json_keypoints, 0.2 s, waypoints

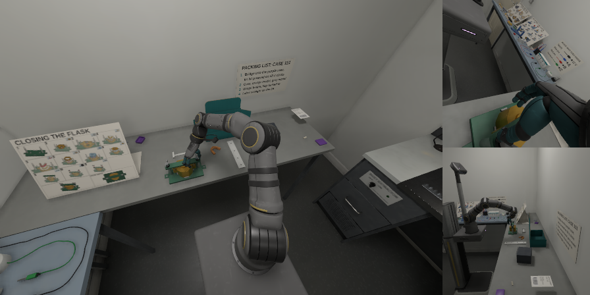R 470 124 112, 0 0 -100, -50 86 -1, 54, tips 12 1 104, 18 68 106, 3 68 105. Base. Camera 15 133 705, 63 -21 -74, -32 -95 0
{"arm": {"points": [470.0, 124.7, 231.8, 489.1, 92.1, 112.0, 451.9, 156.2, 111.5], "thumb": [11.6, 1.1, 104.0], "index": [18.0, 67.7, 105.7], "middle": [3.1, 68.0, 105.0]}, "base": [0.0, 0.0, 0.000]}

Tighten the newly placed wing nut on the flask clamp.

{"arm": {"points": [471.9, 128.6, 231.6, 486.9, 102.8, 111.6, 457.1, 153.9, 111.5], "thumb": [16.5, 14.1, 104.0], "index": [18.0, 67.9, 105.7], "middle": [3.2, 68.1, 104.9]}, "base": [-0.1, 0.1, 0.000]}
